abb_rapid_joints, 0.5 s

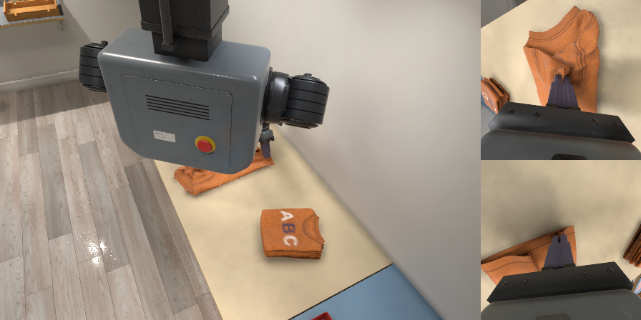R joints 50 -7 -37 8 -57 -72 -57, 476 -151 831, -31 -31 -90, -64 -63 43, 3. L joints 56 22 -100 69 -70 9 67, 322 114 844, -50 -21 -84, 77 33 -55, 3. Torso joints 673. Base. Camera -590 -229 1861, 69 13 -71, 23 -97 5
T_ROB_R: MoveAbsJ [50.3,-6.8,-36.8,8.4,-57.4,-72.4,-57.2], vmax, fine, tool0;
T_ROB_R: g_MoveTo 2.6;
T_ROB_L: MoveAbsJ [55.8,22.3,-100.1,69.1,-69.5,9.3,67.5], vmax, fine, tool0;
T_ROB_L: g_MoveTo 3.4;
Set_torso [672.6];
Set_base [0.0,0.0,0.0];

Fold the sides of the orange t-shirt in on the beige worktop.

T_ROB_R: MoveAbsJ [50.3,-6.8,-36.8,8.3,-57.4,-72.5,-57.2], vmax, fine, tool0;
T_ROB_R: g_MoveTo 1.3;
T_ROB_L: MoveAbsJ [55.0,22.7,-99.0,69.3,-68.7,9.0,69.5], vmax, fine, tool0;
T_ROB_L: g_MoveTo 0.1;
Set_base [0.2,-0.1,0.0];
